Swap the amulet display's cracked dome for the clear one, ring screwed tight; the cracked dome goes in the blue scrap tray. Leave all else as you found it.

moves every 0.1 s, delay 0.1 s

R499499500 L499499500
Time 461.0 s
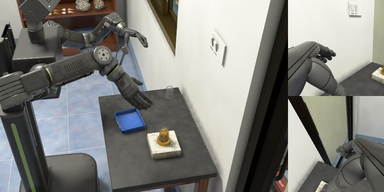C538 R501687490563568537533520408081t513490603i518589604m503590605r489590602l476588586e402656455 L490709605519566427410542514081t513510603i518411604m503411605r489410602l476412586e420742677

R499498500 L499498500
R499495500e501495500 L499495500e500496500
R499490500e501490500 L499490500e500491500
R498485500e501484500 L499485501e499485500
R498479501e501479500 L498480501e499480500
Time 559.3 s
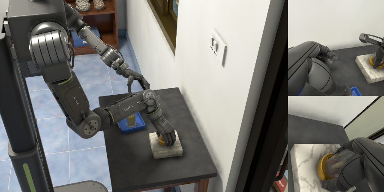C538 R523760508500600500579500438052t513508605i518572606m504571606r490565602l477567592e448704472 L495735553517573434403500476060t513497605i517425606m503424605r489424603l477423591e413679626

R499499499500494500500t499498500i500501500m500502500r500503500l500503500
R499499499500477500500t500498500i500502500m500502500r500503500l500503500
R499500499500458500500t500493500i500506500m500506500r500508500l500508499
R499500499500443500500t500495500m500504500r500510500l500508499
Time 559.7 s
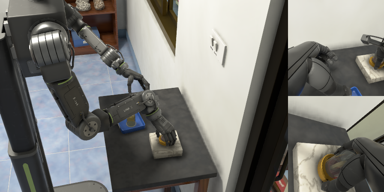C538 R523760508500600500586500449057t512505605i518575606m503574606r490568602l477571592e447704470 L495735553517573434403500476060t513497605i517425606m503424605r489424603l477423591e413679626

R499500499501436500500t500497500i500502500r500508500
R499499499501434501500i500499500e525482433
R499499499501433500500t500501500i500498500m500499500
R499499499501433500500
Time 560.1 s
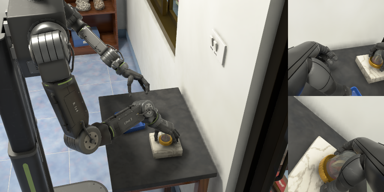C538 R523760508500600499599501516064t512501605i518578606m503577606r490577602l477578591e450702451 L494735553517573434403500476060t513497605i517425606m503424605r489424603l477423591e413679626

R499499498501433501500
R499499497501435501500
R500499495501437501500i500500499
R502499494501439501500
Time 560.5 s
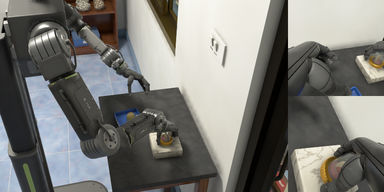C538 R522761509500600498561501579063t512501605i518577606m503576606r490577602l477578591e466690435 L495735553517573434403500476060t513497605i517425606m503424605r489424603l477423591e413679625

R504498494501440501500
R504497496501439501500
R501497500502436501500m501499500
R499497501502434501500
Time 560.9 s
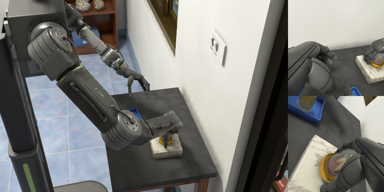C538 R523761507500600497497503600063t512502605i518577605m503577605r490577602l477578591e482679436 L495735553517573434403500476060t513497605i517425606m503424605r489424603l477423591e413679625

R499497502502433502500
R499497502501433502500
R499497502501434502500e522487582
R499497501500450501500
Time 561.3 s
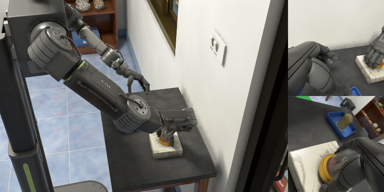C538 R523761508501600500430500572063t512502605i518577605m504577605r490577602l477578591e489679454 L495735553517573434403500476060t513497605i517425606m503424605r489424603l477423591e413679625

R500496500500470501500
R500496499499487500500
hold
hold
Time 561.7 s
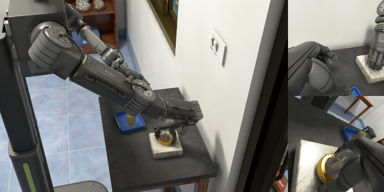C538 R523760508500600500410499543063t512502605i518577605m504577605r490577602l477578591e493676469 L495735553517573434403500476060t513497605i517425606m503424605r489424603l477423591e413679625

hold
hold
R499500500t500501500i500497500m500498500r500499500l500498501
R499500500500501500500t500507500i500494500m500493500r500493500l500493501
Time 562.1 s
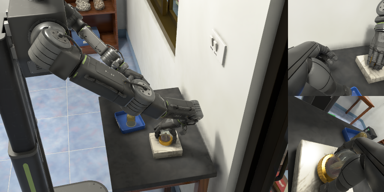C538 R523760508500600500410500543063t512502605i518577605m504576605r490577602l477578591e493675470 L495735553517573434403500476060t513497605i517425606m503424605r489424603l477423591e413679625

R499500499t500511500i500494500m500489500r500489500l500492501
Ri500494500m500495500r500494500l500495500
R499500499500501500500t501500500i500498501m500500499r500495500l500497500
R499500499500504500500t501512499i500491500m500497499l500498500
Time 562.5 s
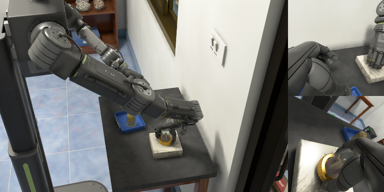C538 R523760508500600500410500543052t512507605i518573605m503571606r490569602l477570592e493675471 L495735553517573434403500476060t513497605i517425606m503424605r489424603l477423591e413679626

R499500499500521500500t502525496i499484499m500492499
R499500498500540499500t503535492i499480497m500490498e495506447
R499499498500555499500
R499499498500563500500t503535491i499478496m500488498r500497500l500497500
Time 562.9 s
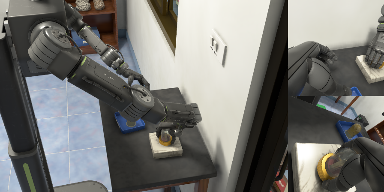C538 R523761508500600499424501565049t512509604i518572605m503570605r490566602l477568592e492676464 L495735553517573434403500476060t513497605i517425606m503424605r489424603l477423591e413679625

R499499499501566500500t503534491e481502436
R499499499501567500500t504532492i499479497
R499499499501564499500t503530493i499480497m501489498
R497499500502560499500t503527495i499482498m501490499e481501465
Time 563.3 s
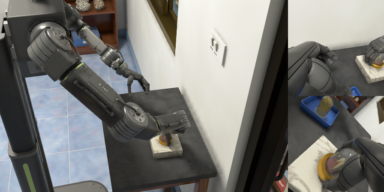C538 R523761508500600498486502599049t512509605i518572605m503570605r490564602l477565592e487677443 L494735553517573434403500476060t513497605i517425606m503424605r489424603l477423591e413679625

R497499501502557499500t502524495i499483498m501491499e468517475
R497499502502557499500t502522496i499485499
R498499502502559499500t503520497m500492499
R499499501501562498500i499487499
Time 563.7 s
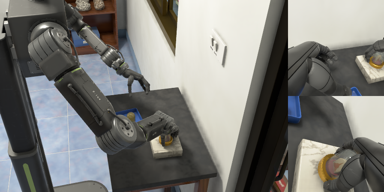C538 R523761508498600499548502588050t509508604i518571605m503570605r490564602l477565592e479681433 L495735553516573434403500476060t513497605i517425606m503424605r489424603l477423591e413679625

R500499500500566498500t506522497
R500499499499568498500t507524497i500487499
R500499499499569499500t508527496i500485499m501492499
R500499499499569499500t507529495i500484498e462528564
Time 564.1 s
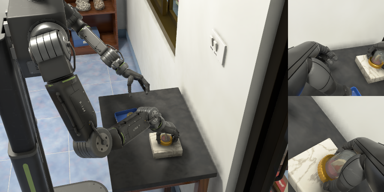C538 R523761508499600500594501535050t510507604i518570605m503569605r490564602l477565592e460695439 L494735553517573434403500476060t513497605i517425606m503424605r489424603l477423591e413679625

R499499500499569499500t506530494i499484498
R499499500499568499500
R499499501498560499500
R499499501498541499500
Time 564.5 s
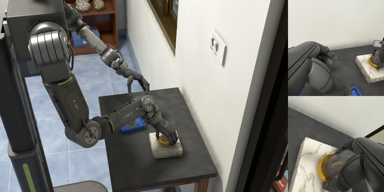C538 R523761508499600501592501461050t512507605i518570605m503569605r490564602l477565592e449703460 L494735553517573434403500476060t513497605i517425606m503424605r489424603l477423591e413679625

hold
Rt506528495
hold
R500499500500501500500t506526495i499485498
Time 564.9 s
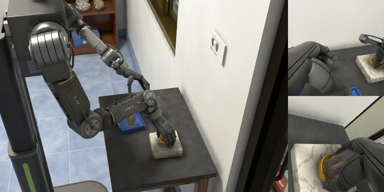C538 R523761508500600500579500438050t511508604i518570605m503569605r490564602l477565592e449703471 L495735553517573434403500476060t513497605i517425606m503424605r489424603l477423591e413679625

Rt505522497i499487499m500493499
Rt501509500i500495500m500497500
Rt499500500i501500500m500501500
R500499500500499500500t499499500i500501500r500501500l500501500
R500499500500497500500t500499500i500502500m500502500r500503500l500503500
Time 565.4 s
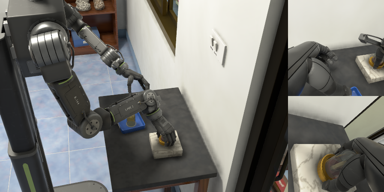C538 R523761508500600500578500438052t511507605i518571605m503570606r490564602l477565592e449703472 L495735553517573434403500476060t513497605i517425606m503424605r489424603l477423591e413679625

R500499500500483500500t501498500i500502500m500502500r500504500l500504500
R500499500500464500500t501496500i500504500m501505500r500506500l500505500
R499500499501447500500t501494500i500505500m501506500r500511500l500509499
R498500498501438500500t501496500i500502500m500504500
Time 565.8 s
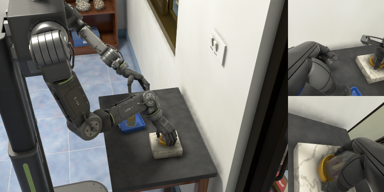C538 R523761508500600499587500451057t512504605i518574605m503573606r490568602l477569592e448703467 L495735553517573434403500476060t513497605i517425606m503424605r489424603l477423591e413679625

R498499498501435500500t501499500
R498499499501434500500t500501500e532477435
R499499500501434500500t500502500l500501500
R498499499501434501500
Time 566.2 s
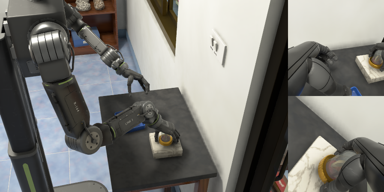C538 R523761508500600499598500519064t513501605i518576605m503577606r490577602l477576591e452700448 L494735553517573434403500476060t513497605i517425606m503424605r489424603l477423591e413679625

R498499498501435501500l500501500
R499499496501436501500l500501500
R501499494501438501500m501500500
R503499493501440501500
